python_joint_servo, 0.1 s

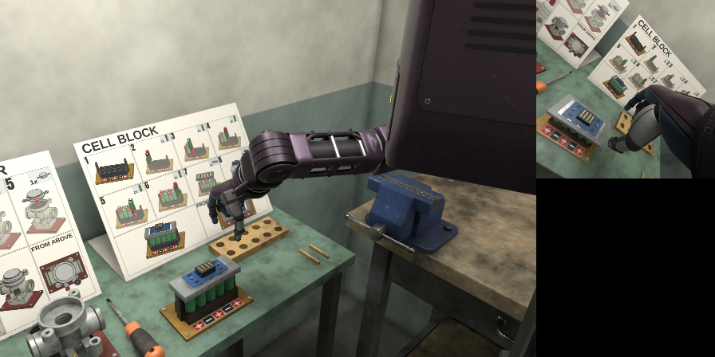R joints 3 34 -37 116 -8 -80 70, 405 -179 971, 4 -1 -100, 91 -41 4, 35, tips 13 7 104, 13 72 105, 6 37 62, -8 34 55, -18 33 50. Torso joints 900. Camera 79 393 1415, 35 -81 -47, -92 -40 2
arm.servo_j([0.054, 0.599, -0.653, 2.016, -0.134, -1.398, 1.227])
arm.gripper.move(0.035)
arm.move_thumb(0.013, 0.007, 0.104)
arm.move_index(0.013, 0.072, 0.105)
arm.move_middle(0.006, 0.037, 0.062)
arm.move_ring(-0.008, 0.034, 0.055)
arm.move_little(-0.018, 0.033, 0.050)
torso.move(0.900)

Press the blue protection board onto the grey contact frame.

finish()
